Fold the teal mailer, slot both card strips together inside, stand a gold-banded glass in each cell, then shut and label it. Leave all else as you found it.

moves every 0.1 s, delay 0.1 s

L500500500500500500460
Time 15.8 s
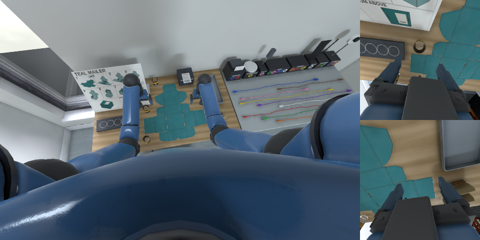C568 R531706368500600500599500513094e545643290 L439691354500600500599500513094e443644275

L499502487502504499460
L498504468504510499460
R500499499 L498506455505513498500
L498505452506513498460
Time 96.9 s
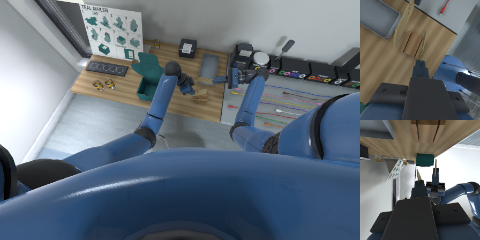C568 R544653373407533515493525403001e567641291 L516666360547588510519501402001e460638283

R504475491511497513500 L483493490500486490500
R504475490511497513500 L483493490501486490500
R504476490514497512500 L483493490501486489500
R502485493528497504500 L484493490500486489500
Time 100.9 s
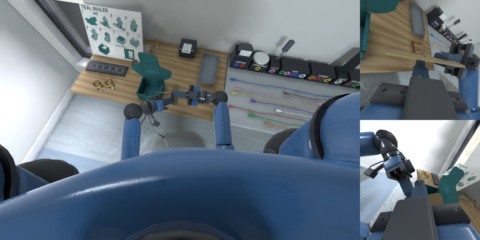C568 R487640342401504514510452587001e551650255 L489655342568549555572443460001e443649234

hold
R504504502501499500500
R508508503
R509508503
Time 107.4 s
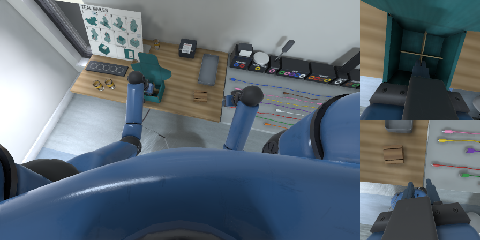C568 R562658339498593538600500505034e550650252 L450685372506595529598500479009e445643276

hold
hold
L500478500
L500458500
L498461500
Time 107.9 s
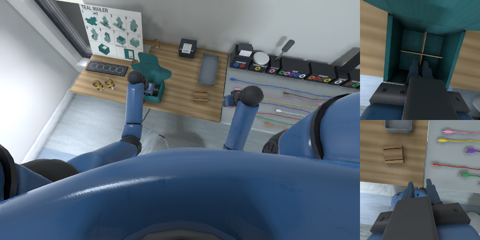C568 R562658339498593538600500505034e550649252 L450681372506595529598500479013e445643277

L496474499
L491482497500500500500
L486485496
L477484493
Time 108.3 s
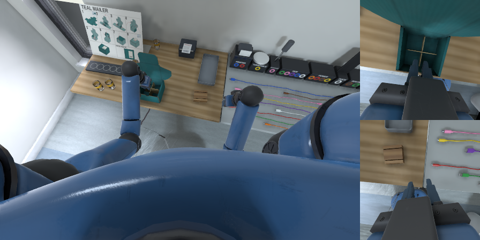C568 R562658339498593538600500505034e550650252 L448668371506595529598500479013e444641280

L469481490
L466477489
L469475490
L482484494
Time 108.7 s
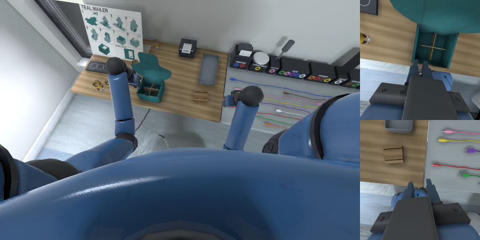C568 R562658339498593538600500505034e550650252 L435660367507595530598500479013e440641280

L494495499
hold
hold
hold
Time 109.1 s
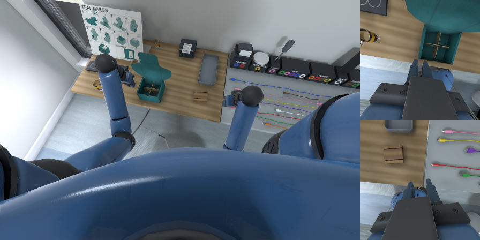C568 R562658339498593538600500505034e550650252 L430656366507595529598500479013e438641281

hold
B501500500
B504501501
B508503503
B513505504
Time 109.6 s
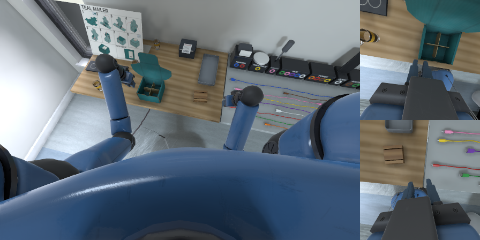C568 R561658339498593538600500505034e550650253 L430655366506595530598500479013e438641281

B517506505
B520507507
B524508508
B527509509
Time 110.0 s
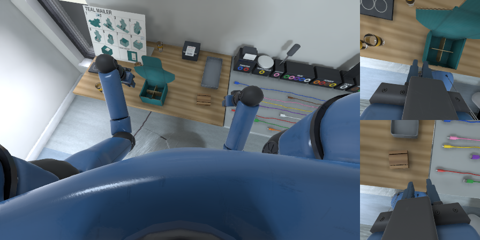C568 R562658339498593538600500505034e550650252 L431656366506595529598500479013e438641281

L500500500 B530510510
R499500501 B532512511
R499500501 B534513511
B536513512
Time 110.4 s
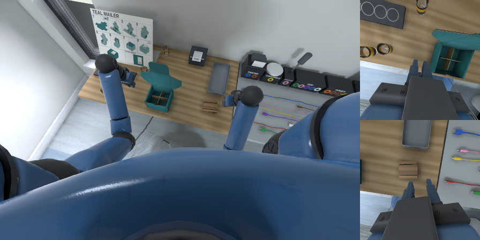C568 R561658339498593538600500505034e550650253 L430655366506595529598500479013e437641281

B538513512
B538513513
B538513513
B538513513
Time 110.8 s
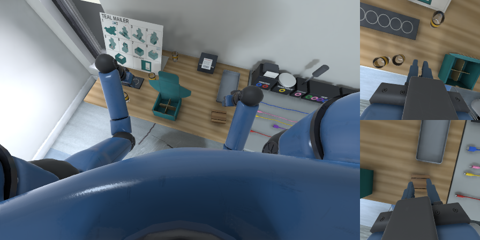C568 R561658339498593538600500505034e550650252 L431656366506595529598500479013e438641281

B538513512
B536513512
B535513511
B533512511
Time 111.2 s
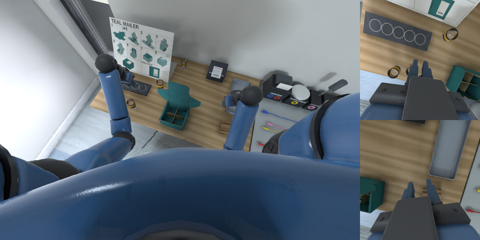C568 R562658339498593538600500505034e550650252 L431656366506595529598500479013e438641281

B530511510
B527509509
B524508508
B521507507
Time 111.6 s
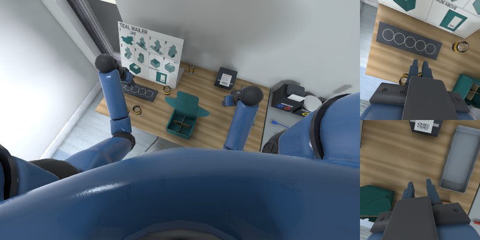C568 R562658339498593537600500505034e550649252 L431656366507595529598500479013e438641280

B517506506
B513505504
B509503503
B505502502
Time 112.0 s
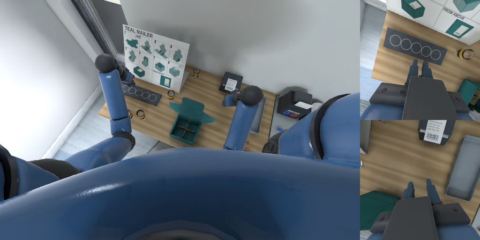C568 R562658339498593537600500505034e550649252 L431656366507595529598500479013e438641280

hold
hold
hold
hold
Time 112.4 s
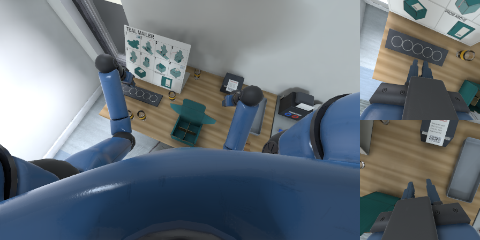C568 R561658339498593538600500505034e550650252 L431656366506595529598500479013e438641281

hold
R499499522
R499498543500501501500
R500498550499501502500
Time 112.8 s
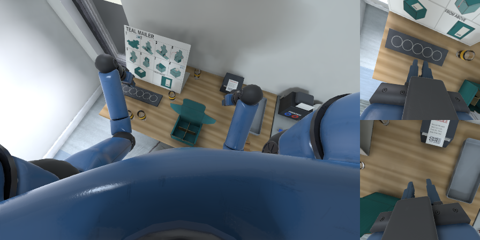C568 R561658343498593538600500505034e551650257 L431656366506595529598500479013e438641281

R501499551
R502498550500501501500
R502497549500501501500
R503497548500501502500
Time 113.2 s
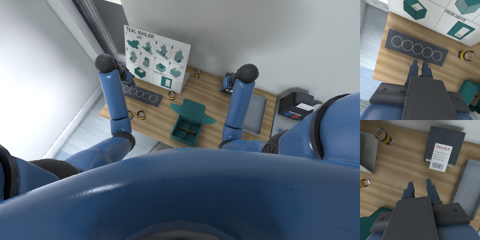C568 R561657365497593536600502503034e554647277 L431656366506595529598500479013e438641280

R503498549
R502499548500501502500
R499500546500501502500
R496501538499501501500
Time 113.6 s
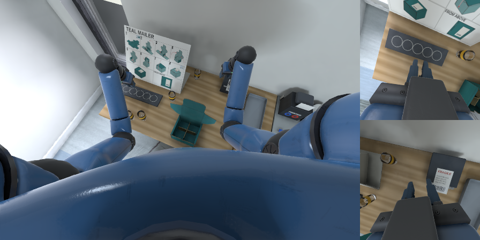C568 R562657387494593536600505502034e556640296 L431656366506595529598500479013e438641281

R492501530498502501500
R487502522497503501500
R482504517495503500500
R475506514495503500500
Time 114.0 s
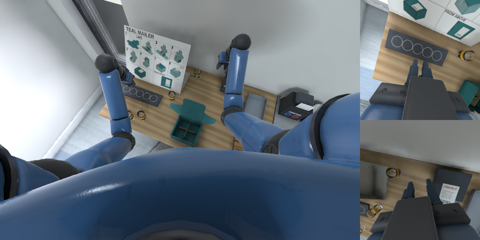C568 R558658401494594532600507499034e556633309 L431656366506595529598500479013e438641281

R469508511495503501500
R461511507493504501500
R457512503493504500500
R462513500494504500500
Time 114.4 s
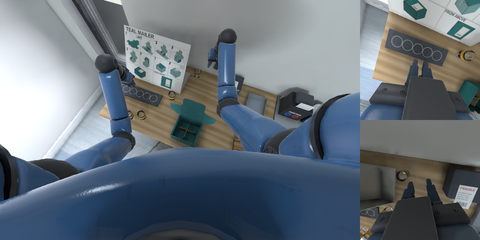C568 R544661406495597523599507493034e549627316 L431656366506595529598500479013e438641281

R472512499495503501500
R485508499496502501500
R495505498
R500503499499501501500
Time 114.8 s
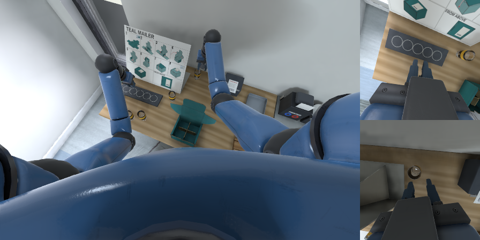C568 R532667406495599515599507487034e544624319 L431656366506595529598500479013e438641281

hold
R500499500500500500500
hold
hold
